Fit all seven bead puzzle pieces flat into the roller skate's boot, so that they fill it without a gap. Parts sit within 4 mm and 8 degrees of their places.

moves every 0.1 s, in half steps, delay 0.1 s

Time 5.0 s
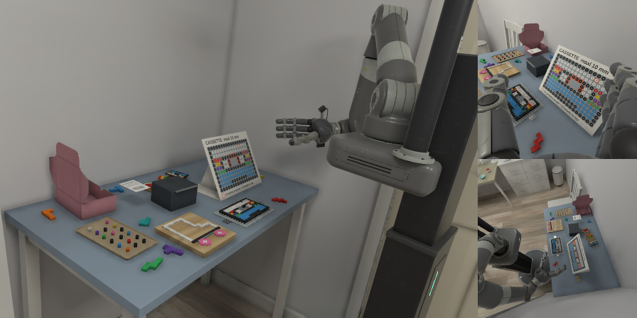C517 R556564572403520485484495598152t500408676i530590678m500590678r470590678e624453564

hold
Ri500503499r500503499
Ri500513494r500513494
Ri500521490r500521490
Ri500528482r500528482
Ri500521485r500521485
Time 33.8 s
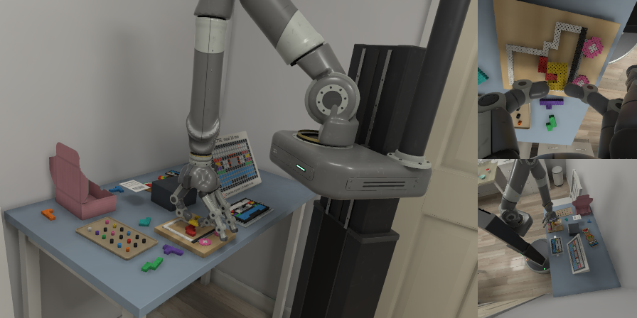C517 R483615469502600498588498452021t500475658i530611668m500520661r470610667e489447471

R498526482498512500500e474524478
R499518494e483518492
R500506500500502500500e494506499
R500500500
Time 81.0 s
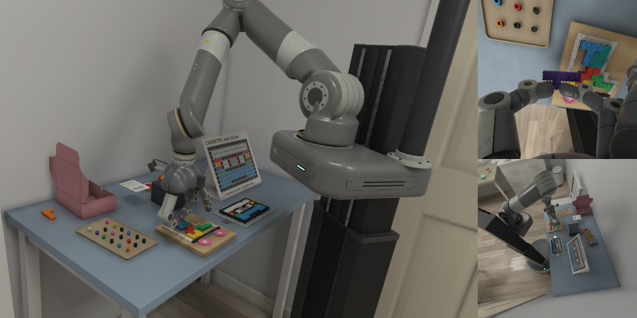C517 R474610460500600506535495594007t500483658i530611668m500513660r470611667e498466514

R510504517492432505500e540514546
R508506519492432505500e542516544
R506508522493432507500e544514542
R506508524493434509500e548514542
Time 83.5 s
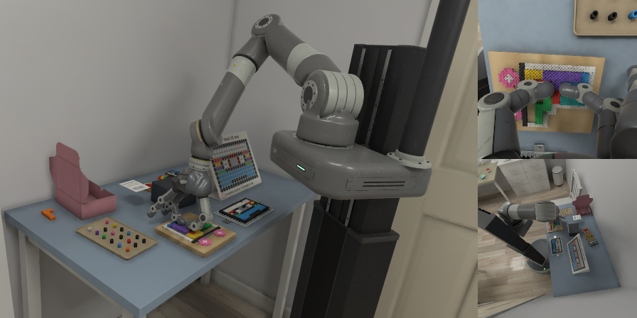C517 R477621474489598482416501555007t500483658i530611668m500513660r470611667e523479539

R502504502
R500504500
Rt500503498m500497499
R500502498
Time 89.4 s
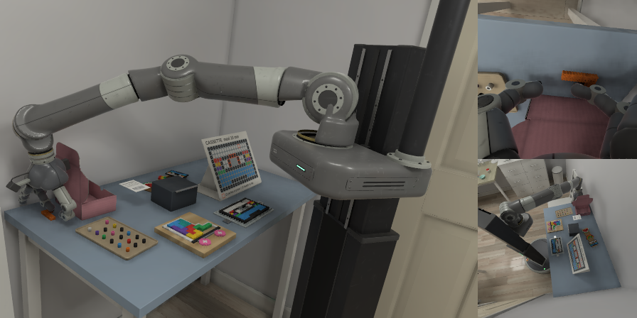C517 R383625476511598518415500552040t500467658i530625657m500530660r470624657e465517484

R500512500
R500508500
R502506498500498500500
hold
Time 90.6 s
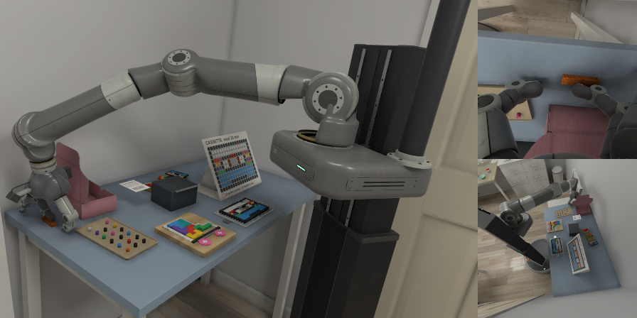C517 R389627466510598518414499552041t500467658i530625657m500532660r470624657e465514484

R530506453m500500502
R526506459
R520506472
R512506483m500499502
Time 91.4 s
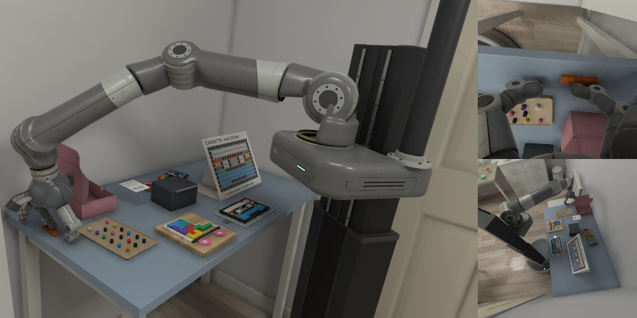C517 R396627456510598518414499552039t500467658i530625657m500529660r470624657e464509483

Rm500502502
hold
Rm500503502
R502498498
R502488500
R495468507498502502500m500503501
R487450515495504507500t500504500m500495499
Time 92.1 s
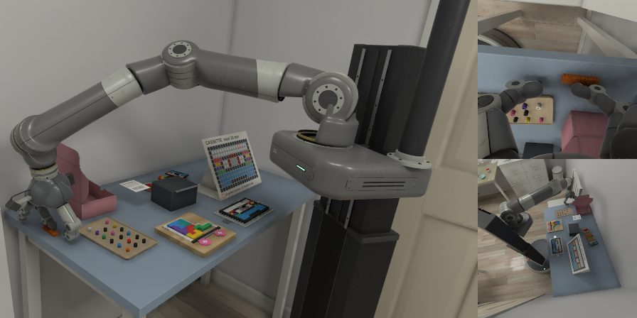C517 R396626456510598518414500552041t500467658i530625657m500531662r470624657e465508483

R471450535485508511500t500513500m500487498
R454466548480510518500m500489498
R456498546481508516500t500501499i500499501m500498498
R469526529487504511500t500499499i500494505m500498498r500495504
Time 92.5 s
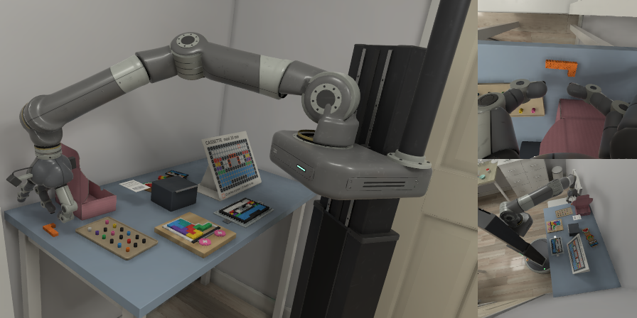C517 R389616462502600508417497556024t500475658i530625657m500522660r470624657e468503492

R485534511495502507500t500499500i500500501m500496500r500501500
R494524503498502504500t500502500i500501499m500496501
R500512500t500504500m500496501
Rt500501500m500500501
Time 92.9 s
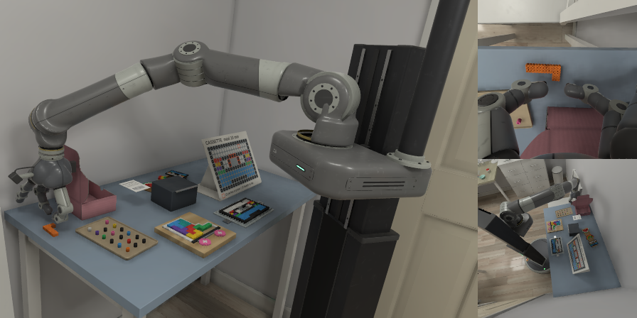C517 R385622466497600502419496558021t500475658i530623658m500519660r470623658e469508496

R500500500t500502499i500497502m500497499r500497503
Rt500502500i500501500m500499500r500501500
Rt500501500i500500501m500498499r500499500
Rt500501500i500497503m500497499r500498502
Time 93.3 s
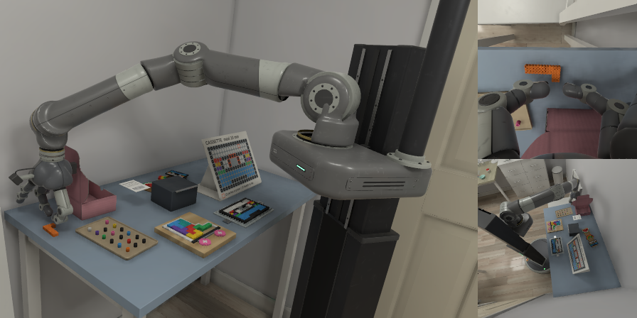C517 R385622466496600503419496558017t500477658i530622658m500517660r470624658e469508496

R500504500i500501500m500499500r500501499
R500514500t500502500m500501500r500505496
R502522500500502500500m500502501r500504496
R502522500r500502498
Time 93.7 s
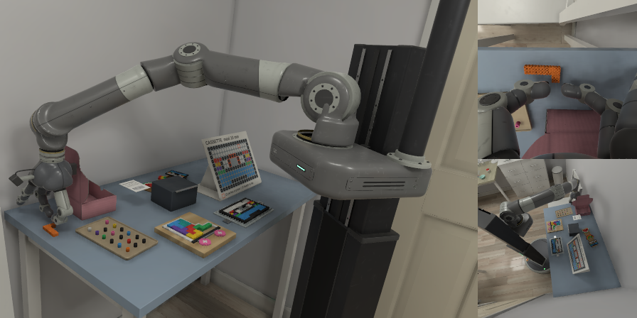C517 R385624466496600503419496558015t500478658i530622660m500516659r470623659e469509496

R500516500
R500510500
R500506500
hold
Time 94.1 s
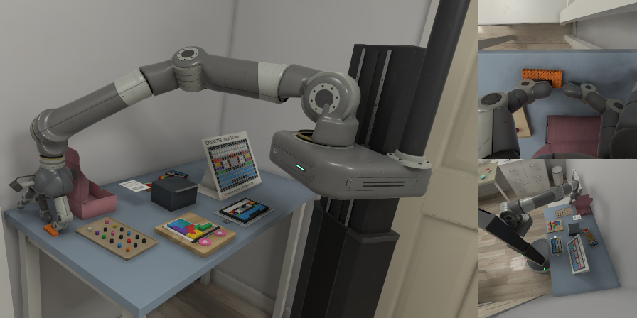C517 R385628466497600502419496559015t500479658i530624658m500517660r470625657e469511495

hold
Rt500503500m500497500
Rt500505500m500495500
Rt500505500m500495500
Rt500504500m500495500
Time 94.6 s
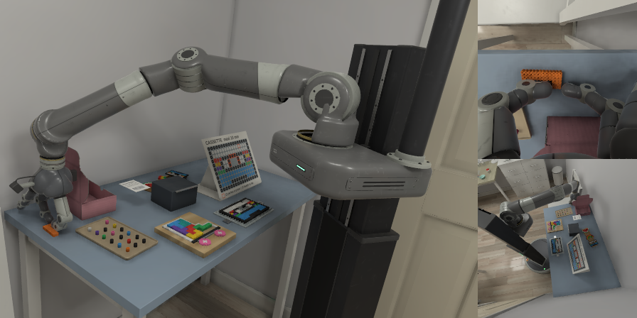C517 R385628466496600503419496559011t500481658i530624658m500515660r470625657e469511495

Rt500504500m500495500
Rt500500499i500500499m500497498r500498502
Ri500497502m500496497r500494505
Rt500500498i500496504r500493506
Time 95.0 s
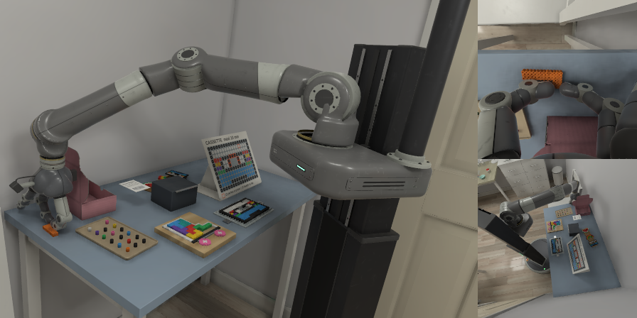C517 R385628466496600503419496559006t500484659i530623658m500513662r470625657e469511495

Ri500497502m500497498r500494505
Rr500494505
Rt500503499i500499500r500495504
Ri500495504
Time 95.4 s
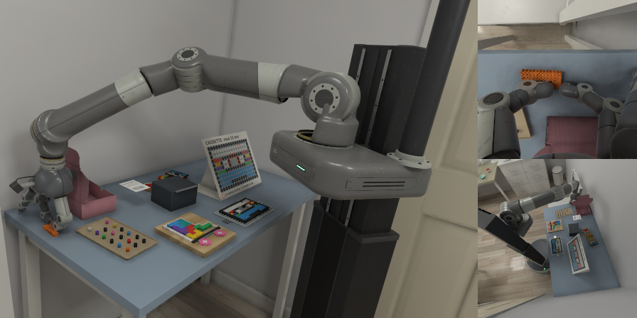C517 R385628466496600503419496559007t500482658i530617663m500512660r470617663e469511495

R500492500i500494504r500499501
R502482500
R511470493502494502500
R524462482505490506500t500502499i500499501r500502499
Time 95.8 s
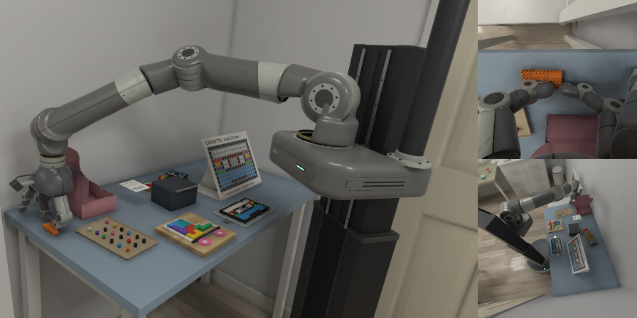C517 R385626466496600503419495559007t500483658i530611667m500513660r470615665e469510496

R541458470509482511500e518434520
R559458460511472515500
R572460457512464517500
R581462460512458517500
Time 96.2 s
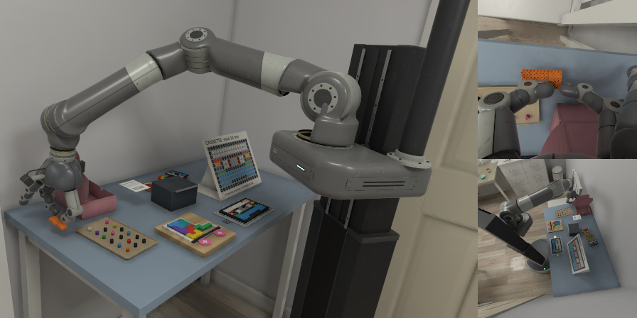C517 R394617460487599508413485546007t500483658i530611668m500513660r470615665e473496500

R588468470512450517500
R592474479509446515500e545440534
R598480495509446513500e553456547
R603484509509448511500e557462551
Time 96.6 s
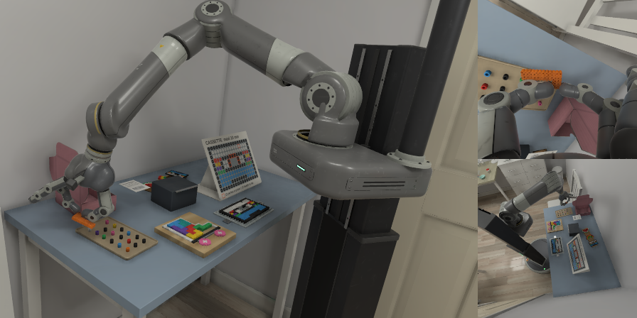C517 R412610453470595508405469510007t500483658i530611668m500513660r470615665e481478504

R608490520509452505500e559466549
R609496528510458499500e556470545
R608502534511460491500e553468531
R606504538513460485500e548460518
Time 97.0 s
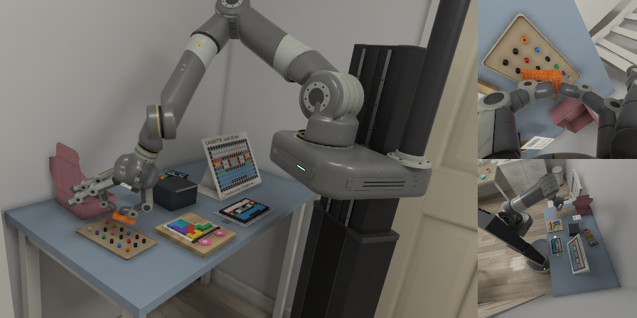C517 R436607457463593502411465473007t500483658i530611668m500513660r470615665e494471515

R600506537510462479500e540454502
R592510538508462475500e531452487
R584514538505464471500e520458480
R580518537503466470500e512468483
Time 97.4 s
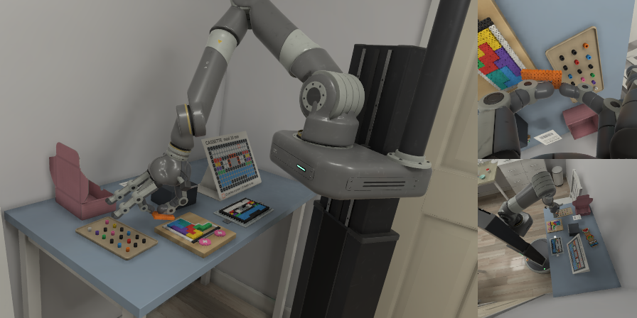C517 R458608465475597500420479444007t500483658i530611668m500513660r470615665e504462517

R584522534504466474500e510486495
R587526532504464480500e511500511
R579530527503470486500e508516521
R560534521503478492500e502528526
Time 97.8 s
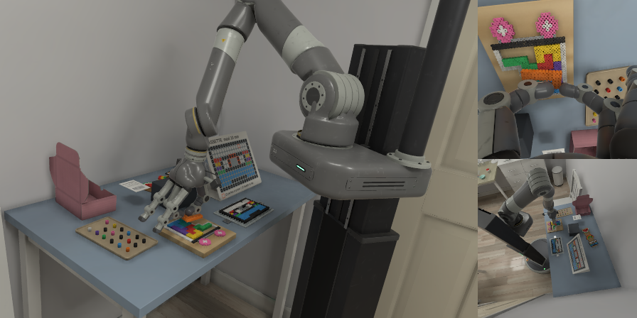C517 R478613473493600499436494423007t500483658i530611668m500513660r470615665e508458517

R535532511502488496500
R513524505502496500500
R504514502
hold
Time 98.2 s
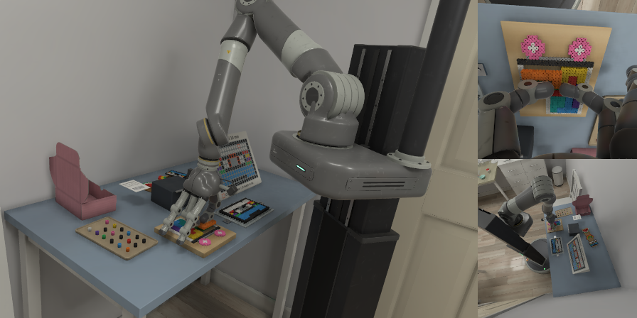C517 R487619476496600499445497417007t500483658i530611668m500513660r470615665e508464522

hold
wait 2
R500502500
R500504500
R500506500
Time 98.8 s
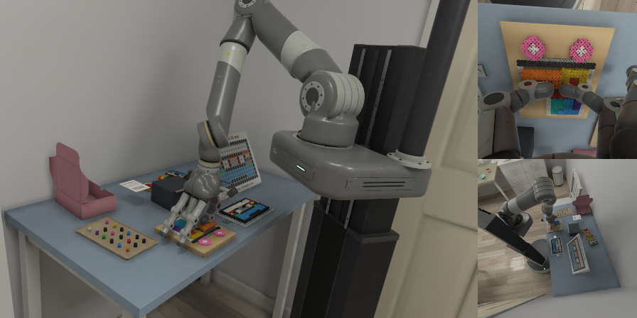C517 R487620476496600500445498417007t500483658i530611668m500513660r470615665e507465522

R500506500
R500504500
R500504500
R498504500
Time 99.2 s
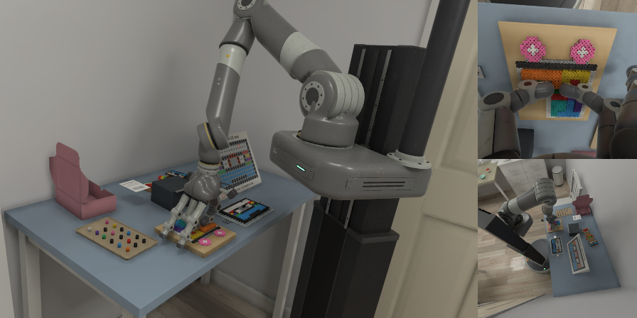C517 R487621476496600500445498417007t500483658i530611668m500513660r470615665e507467523

hold
R498502500
R500502500
R500502500
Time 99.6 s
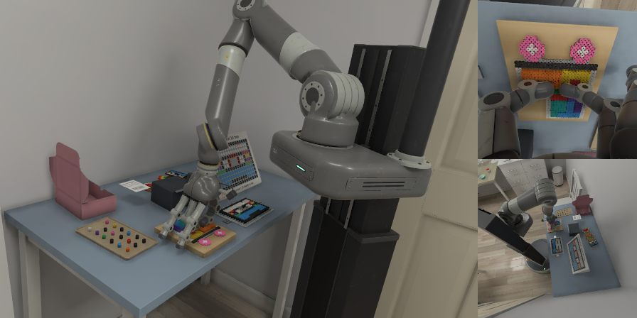C517 R487622476496600500445498417007t500483658i530611668m500513660r470615665e506468523

hold
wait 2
Rt500501500m500499500r500501500
Rt500499500m500501500
Rt500498500m500502500
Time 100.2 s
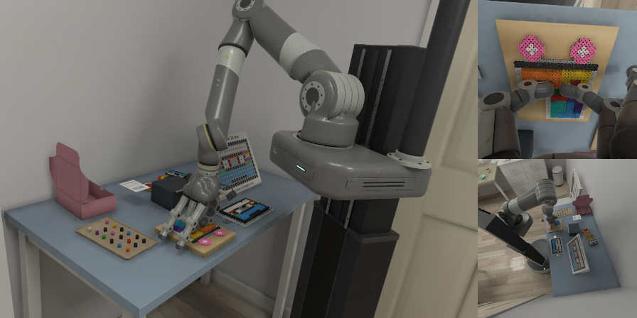C517 R487622476496600500445498417007t500483658i530611668m500513660r470615665e506468523

Rt500497500m500503500
Rt500499500i500506496m500503500r500504497
Ri500510493r500506495
Ri500511492r500507494
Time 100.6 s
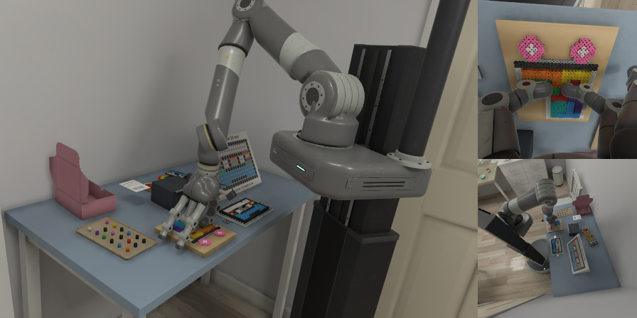C517 R487622476496600500445498417011t500481658i530613666m500516660r470617664e506468523

Ri500508493r500506495
Ri500505495r500504496
Ri500504496
Ri500503497
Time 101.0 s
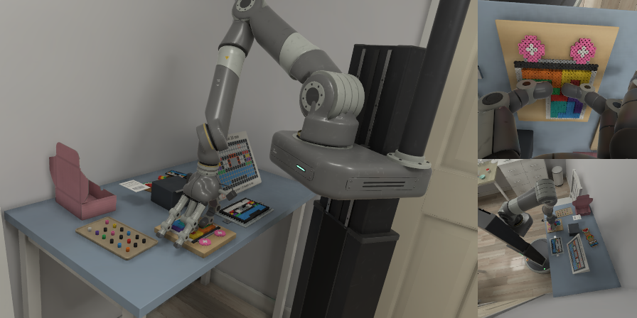C517 R487622476496600500445498417012t500481658i530620661m500516660r470623658e506468523

R500492500i500503497r500503497
R500480500t500497500m500503500r500503497
R500458502t500489500i500503497m500512500r500503497e520450478
R498440504t500483500i500507494m500517500e531428463
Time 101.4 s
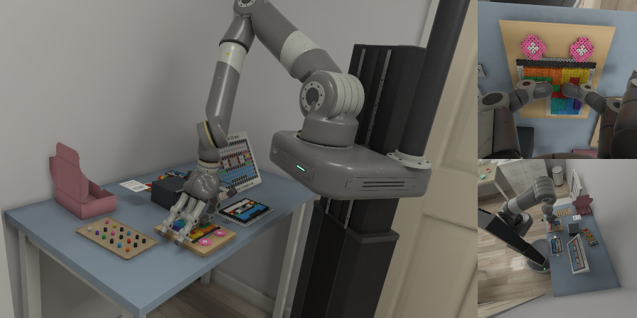C517 R487619476496600500445498417014t500480658i530618663m500518660r470619662e507465522

R495428509500500498500i500507494r500503497e539410444
R491422511r500503497e553414447
R493434511t500496500e560442478
R497454510498500498500e563484524
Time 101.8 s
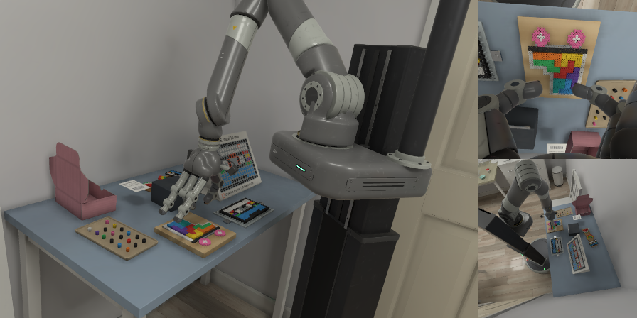C517 R485603478496600500445498417044t500465658i530624658m500533660r470616664e516447512

R497466510r500506495e568522564
R495468513r500506495e573538576
R496470516500500502500e570540566
R496482516r500505496e550532546
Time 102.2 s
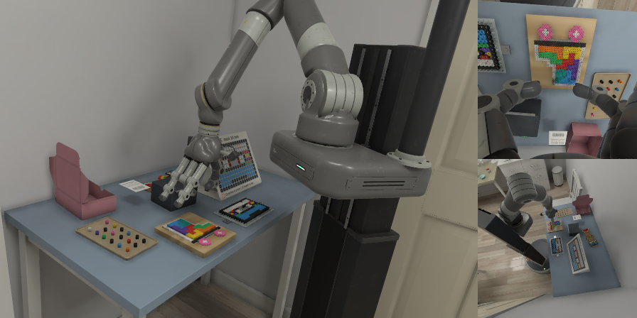C517 R484595480497600499445498417046t500464658i530625657m500534660r470618663e531448521

R497502508r500505496e514518519
R498512502r500505496e490506503
R500508500r500504496e492502499
Rr500503497
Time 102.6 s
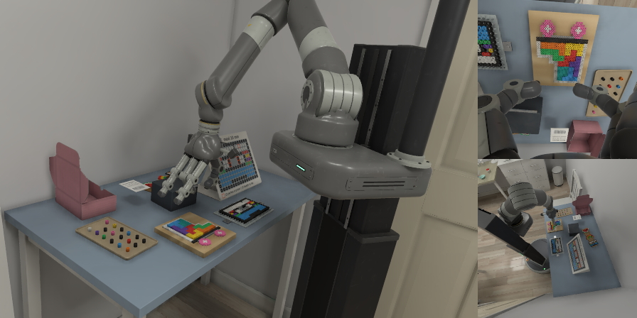C517 R484595482496600499445498417046t500464658i530625657m500534660r470622659e536452527

hold
hold
hold
hold
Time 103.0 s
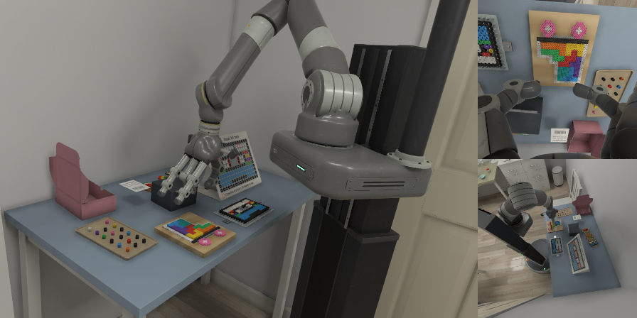C517 R484595482496600499445497417046t500464658i530625657m500534660r470624657e536452527

hold
R498500500
hold
hold
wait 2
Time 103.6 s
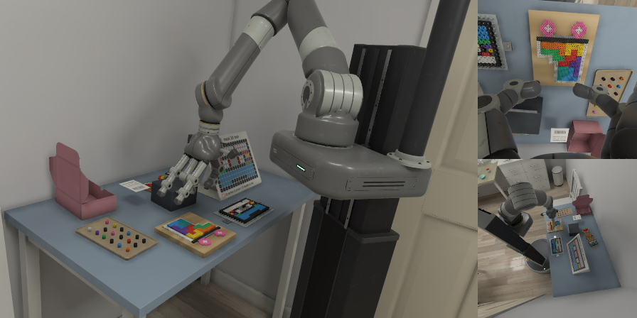C517 R484595482496600499445497417046t500464658i530625657m500534660r470624657e536452527

hold
hold
hold
hold
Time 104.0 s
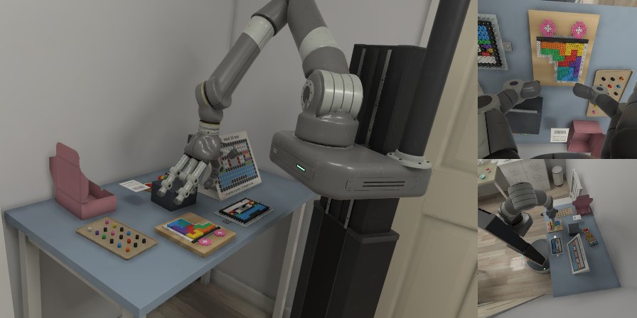C517 R484595482496600499445497417046t500464658i530625657m500534660r470624657e536452527

hold
